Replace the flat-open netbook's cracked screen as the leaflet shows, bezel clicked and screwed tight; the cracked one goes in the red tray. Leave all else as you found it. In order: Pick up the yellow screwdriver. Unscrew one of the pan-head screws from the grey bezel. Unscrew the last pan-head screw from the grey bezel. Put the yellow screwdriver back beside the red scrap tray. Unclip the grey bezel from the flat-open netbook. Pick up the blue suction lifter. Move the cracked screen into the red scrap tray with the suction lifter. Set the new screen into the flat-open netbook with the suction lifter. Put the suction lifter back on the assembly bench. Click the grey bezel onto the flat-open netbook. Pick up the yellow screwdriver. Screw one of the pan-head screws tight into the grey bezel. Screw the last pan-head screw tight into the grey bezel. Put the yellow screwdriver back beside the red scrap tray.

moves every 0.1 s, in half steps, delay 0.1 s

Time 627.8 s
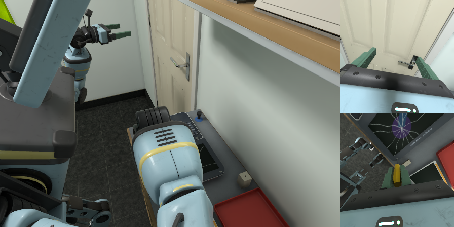C540 R488633334500600500598500480019e504571257 L444575493582506557557503418110e373645465

R500500500499614502500e494480498
R501502498499614502500
R501502498499612502500
R498502499499612502500e496486500
R498502499500612500500
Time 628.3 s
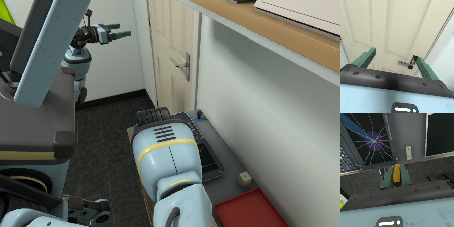C540 R488633333500600500529500404019e503567257 L444575493582506557557503418110e373645465

R500502500500606500500
R500502500499566502500
hold
R500500500500504500500
hold
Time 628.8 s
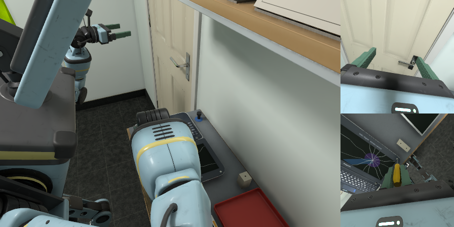C540 R488634333500600500468500405019e502565258 L444575493582506557557503418110e373645465

hold
R500504500e499496502
R500508500e499496502
R500506500
hold
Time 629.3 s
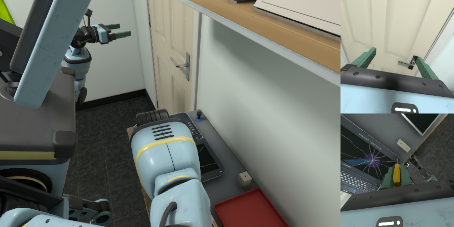C540 R488634333500600500467500406019e502564258 L444576493582506557557503418110e373645465

hold
R500502500500452500500
R500502500500404500500
R500502500501386498500e504516500
R500502500501384498500
R500502500501384498500e504514501
